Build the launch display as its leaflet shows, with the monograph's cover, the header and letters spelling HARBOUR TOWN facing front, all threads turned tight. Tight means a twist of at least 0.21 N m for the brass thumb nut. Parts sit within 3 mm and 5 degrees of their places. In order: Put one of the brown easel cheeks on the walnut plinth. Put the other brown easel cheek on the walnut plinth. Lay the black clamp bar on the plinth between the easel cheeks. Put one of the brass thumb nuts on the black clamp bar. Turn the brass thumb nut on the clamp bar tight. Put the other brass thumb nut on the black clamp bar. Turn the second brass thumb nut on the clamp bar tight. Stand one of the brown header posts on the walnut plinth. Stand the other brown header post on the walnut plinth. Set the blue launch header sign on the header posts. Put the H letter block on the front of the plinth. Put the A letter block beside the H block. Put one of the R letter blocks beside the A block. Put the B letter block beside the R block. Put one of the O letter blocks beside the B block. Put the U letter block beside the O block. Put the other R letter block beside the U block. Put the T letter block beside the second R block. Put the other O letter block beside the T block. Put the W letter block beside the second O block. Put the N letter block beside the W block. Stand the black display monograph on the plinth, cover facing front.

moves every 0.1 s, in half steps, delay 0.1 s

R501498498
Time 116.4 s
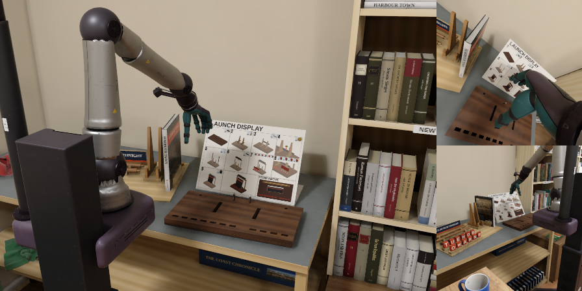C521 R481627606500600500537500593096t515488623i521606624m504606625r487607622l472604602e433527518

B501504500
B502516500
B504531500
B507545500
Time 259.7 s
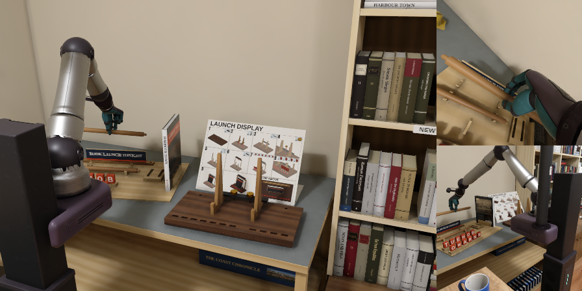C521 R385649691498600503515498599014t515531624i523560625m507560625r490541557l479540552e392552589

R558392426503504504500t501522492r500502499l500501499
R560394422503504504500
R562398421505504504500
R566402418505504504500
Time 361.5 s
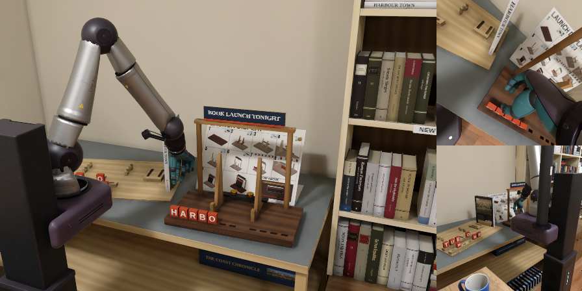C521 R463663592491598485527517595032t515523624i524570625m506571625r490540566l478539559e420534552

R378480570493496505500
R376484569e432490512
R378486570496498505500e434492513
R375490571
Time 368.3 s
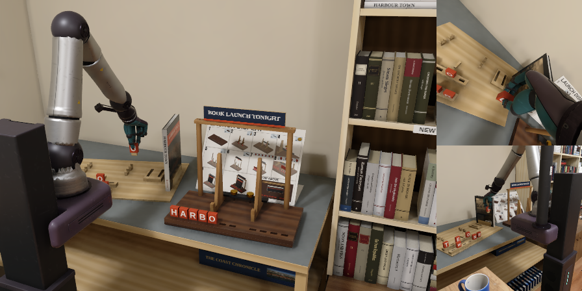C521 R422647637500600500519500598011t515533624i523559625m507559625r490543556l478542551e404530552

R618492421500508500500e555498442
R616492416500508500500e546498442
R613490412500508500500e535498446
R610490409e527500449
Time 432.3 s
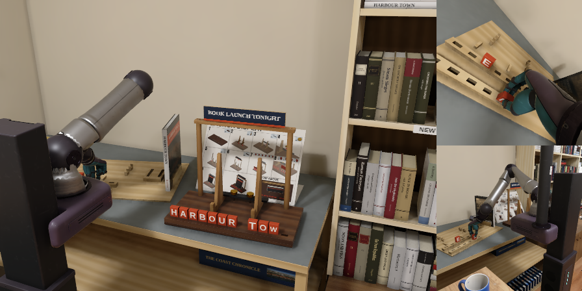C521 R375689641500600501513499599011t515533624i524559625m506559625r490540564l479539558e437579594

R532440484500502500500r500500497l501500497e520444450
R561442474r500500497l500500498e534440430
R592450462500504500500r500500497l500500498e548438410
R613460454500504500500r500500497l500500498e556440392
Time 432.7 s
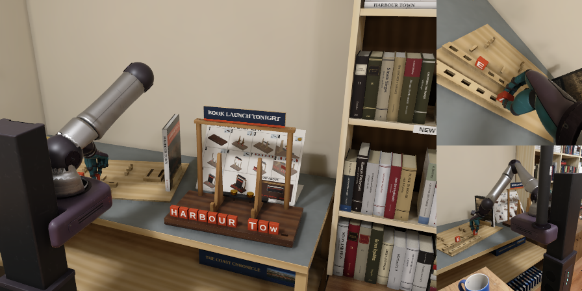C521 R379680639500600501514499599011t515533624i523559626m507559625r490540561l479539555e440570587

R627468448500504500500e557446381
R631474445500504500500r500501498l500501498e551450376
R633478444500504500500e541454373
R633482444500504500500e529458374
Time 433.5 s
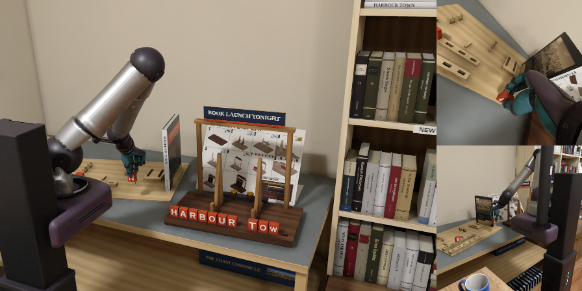C521 R422671622500600501519499598011t515533624i523559626m507559625r490541557l478541551e454554547

R633492444500506500500e491478412
R632492442500506500500e488480423
R631492441500506500500
R630486438500506500500
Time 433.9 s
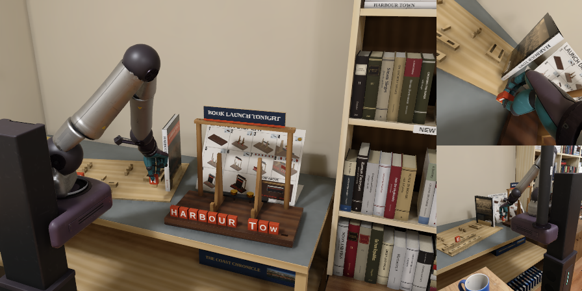C521 R444670613500600501522499598011t515533624i523559626m507559625r490542556l478541551e453550531

R628480437500506500500
R627476434500506500500
R625472434
R625468434500504500500
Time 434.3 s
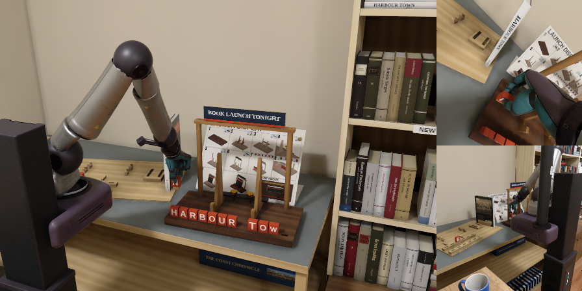C521 R466667603500600501525499597011t515533624i523559626m507559625r490542556l478541551e449546522

R623464433500504500500e479486492
R621464432500504500500
R621462432498504499500
R620460431
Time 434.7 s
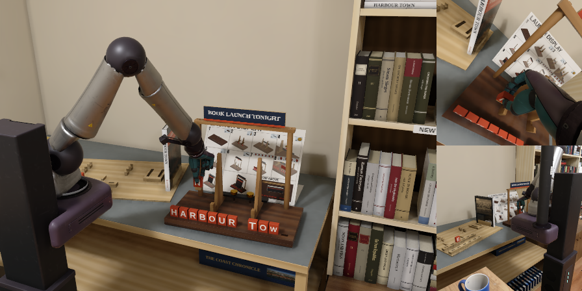C521 R487662592500600501528499596011t515533624i523559626m507559625r490542556l478541551e446544520

R620458431498504499500
R618460430
R620460431
R620464431500502500500
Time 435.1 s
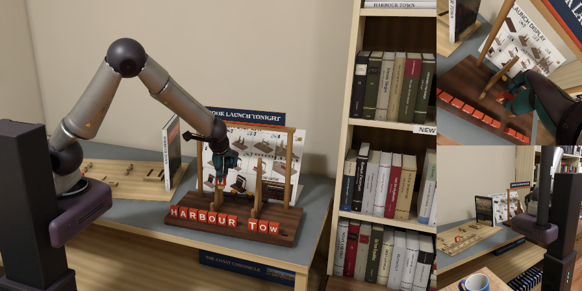C521 R508655580500600500529500596011t515533624i523559626m507559625r490542556l478541551e447545519

R621470429
R621480429500504500500
R621494429
R618514430
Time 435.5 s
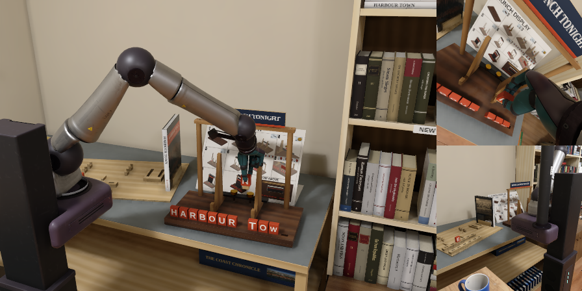C521 R529650569500600500530500595011t515533624i523559626m507559625r490542556l478541551e454551517

R613536432
R600562439500502500500
R584588449
R562608463
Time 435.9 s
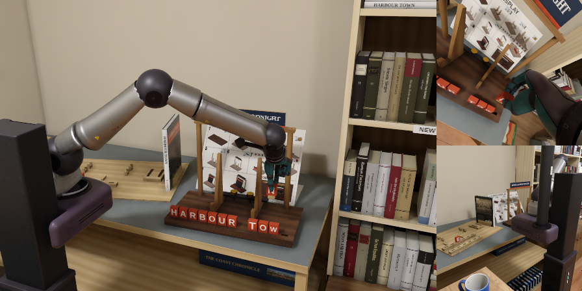C521 R549655558499600500531500595011t515533624i523559626m507559625r490542556l478541551e465566515

R540618477499502497500
R522612486
R510596494
R502570496
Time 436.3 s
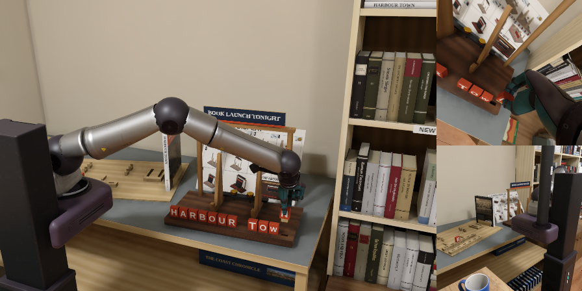C521 R558674553499600500532500595011t515533624i523559626m507559625r490542556l478541551e474583514

hold
R498514499
Rt501518494m499490496r500501499
hold
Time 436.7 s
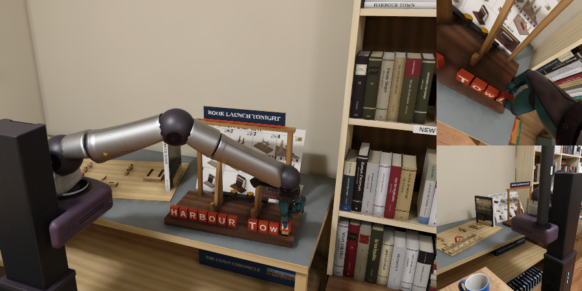C521 R558683552500600500532500595011t515533624i523559626m507559625r490542556l478541551e476589514

hold
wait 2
R494498499
hold
hold
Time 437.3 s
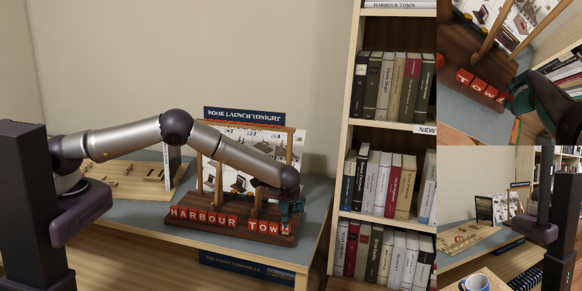C521 R558683552500600500533500595011t515533624i523559626m507559625r490543556l478541551e476589514

hold
R497498501502500501500
R497500501505500498500
R495504502506502496500
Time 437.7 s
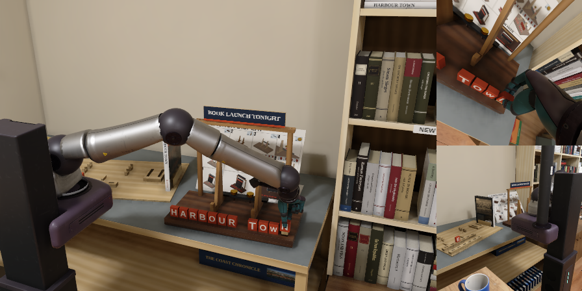C521 R558683552500600500533500595011t515533624i523559626m507559625r490543556l478541551e476589514

R496508500506502496500
R496510500
R498512499
R498512499
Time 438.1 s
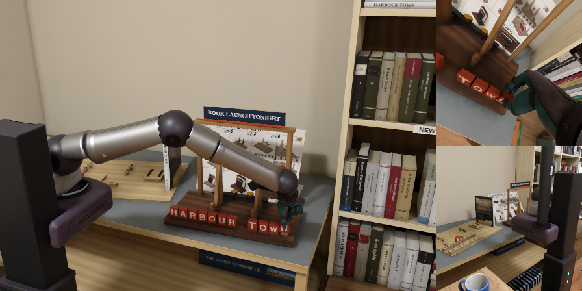C521 R558685553502600503533496594011t515533624i523559626m507559625r490543556l478541551e476589512

R498512499
R498514499
R497512501
hold
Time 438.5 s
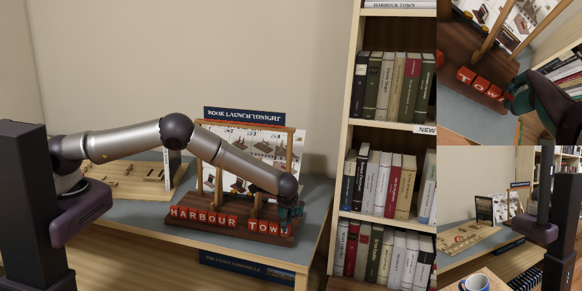C521 R558687553502600504533496594011t514533624i523559626m507559625r490543556l478541551e476591512

hold
Rt501517495i499492497m499491496
R496498498t501508498i500496499m499496498
Rt500499500i500501500m500501500
R496496498t500498500i500503500m500503500
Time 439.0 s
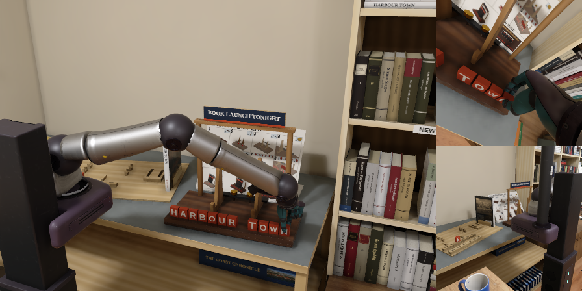C521 R558688553502600503533496594011t514532624i524559626m506559625r490543556l478541551e476592512

R498490499t500496500i500505500m501504500
R498482499t501488500i500514500m500514500r500499502l500499502
R498468499t501489500i500512500m500512500r500498506l500498505
R497462501t501493500i500508500r500499505l500499504
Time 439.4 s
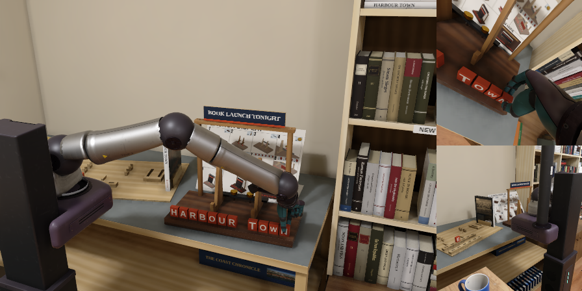C521 R558686553502600503533496594029t515524624i524568626m507569626r490542557l478541552e476591511

R498468499m500502500r500499503
Rr500498504l501500502
hold
Rl500500502
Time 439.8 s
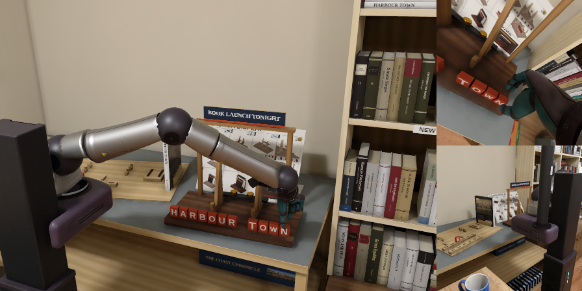C521 R558682553502600503533496594038t515520624i524573626m507573626r490540563l478540556e475588512

Rr500500502l500500502
hold
R497494501r500501501
R497482501r500501501l500500501e500484504
R497464501e500466504
R498446499e500450504
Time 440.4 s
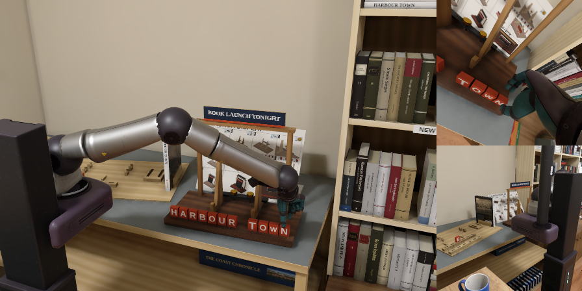C521 R558681553502600504533496594038t515520624i524573626m507573626r490540566l478540559e475587512

R496434498l501499501e499442502
R496436498e500444500
R496442498e500448500
R498450499e502454501
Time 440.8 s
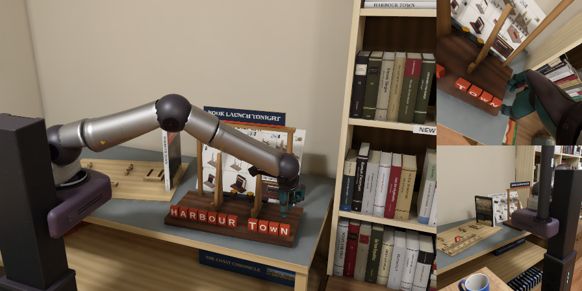C521 R558671553502600503533496594038t515520624i524573626m507573626r490540566l479539560e475578512

R498452499e502454501
R497458501e504458500
R498470499e504470500
hold
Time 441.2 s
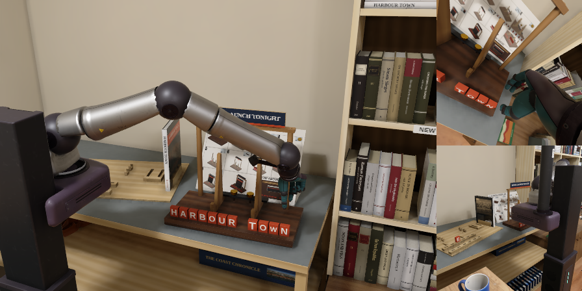C521 R558663553502600503533496594038t515520624i524573626m507573626r490540566l479539560e475569512

hold
R496498500
hold
hold
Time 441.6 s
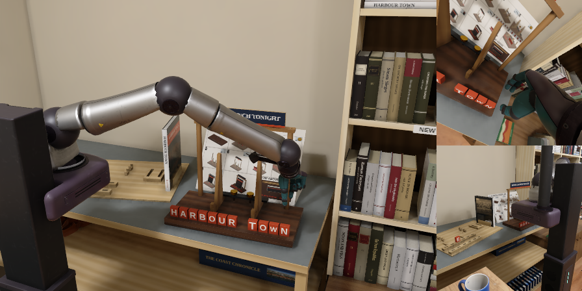C521 R558662553502600503533496594038t515520624i524573626m507573626r490540566l479539560e475567512

hold
R486482511500496500500
R474462523500490500500
R459438540500480500500
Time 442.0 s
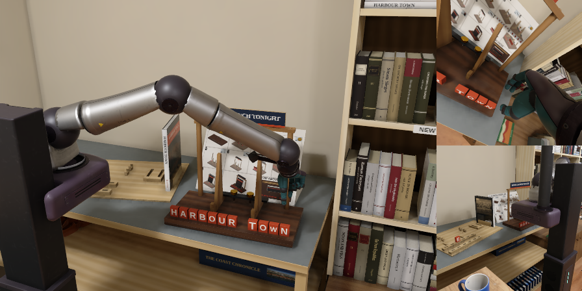C521 R557661554501600504532496595038t515520624i524573626m507573626r490540566l479539560e475567512

R446420552498472499500
R437408561498464499500
R432400563498460499500
R429398564500458500500
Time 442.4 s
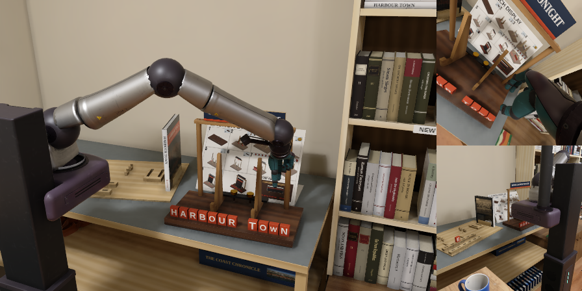C521 R548648562502600503516497599038t515520624i524573626m507573626r490540566l479539560e471556514

R429398566500458500500
R426398566499458502500
R426400566499458502500
R424402570499458502500
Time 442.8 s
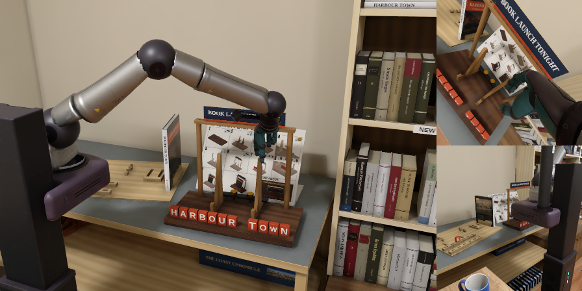C521 R536631573501600503492497600038t515520624i524573626m507573626r490540566l479539560e466546518

R424406570500458500500
R421410573500458500500
R416414573500460500500
R414418577497460501500
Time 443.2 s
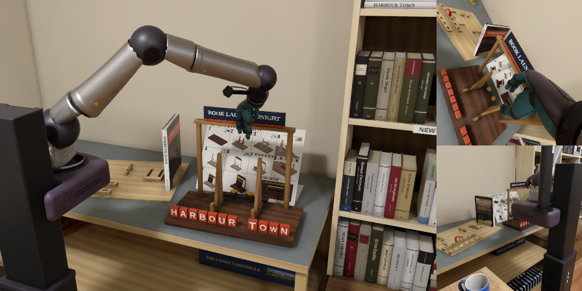C521 R524615586501600503468498595038t515520624i524573626m507573626r490540566l479539560e460538523

R412422577497462501500
R410428581500462500500
R407434582500464500500
R406444586500464500500
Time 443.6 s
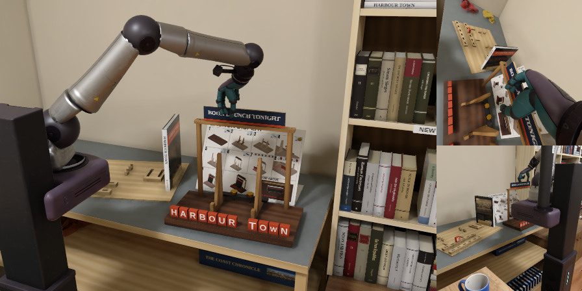C521 R509602599500600502447498585038t515520624i524573626m507573626r490540566l479539560e455532529

R404452589500464500500
R406466595500462500500
R406478599500462500500
R407494602500462500500
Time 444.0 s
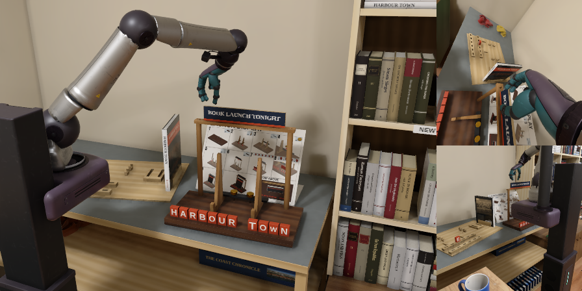C521 R494595615500600502430499572038t515520624i524573626m507573626r490540566l479539560e452529536

R410508603498462499500
R414522605498462499500
R417534604500462500500
R421544604500464500500
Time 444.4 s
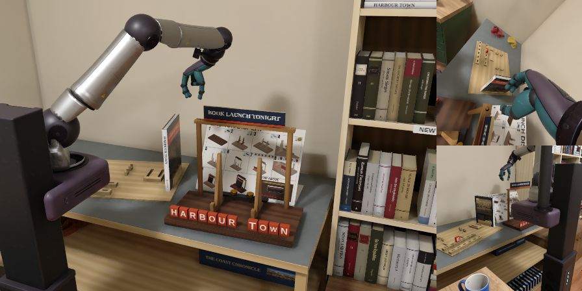C521 R479597632500600501416500554038t515520624i524573626m507573626r490540566l479539560e452532548

R425552601500464500500
R429560601500466500500
R432566600500466500500
R434572597500468500500
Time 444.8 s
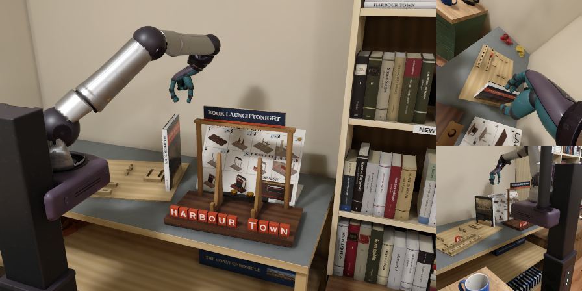C521 R467606650500600500407500536038t515520624i524573626m507573626r490540566l479539560e453542564

R435576593500468500500
R442580583500472500500
R451582570501476498500
R467578546501484498500
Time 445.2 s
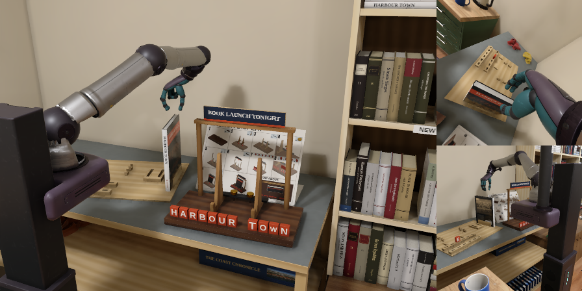C521 R457619666499600500402499518038t515520624i524573626m507573626r490540566l479539560e451556582

R480566524
R492544507
hold
hold
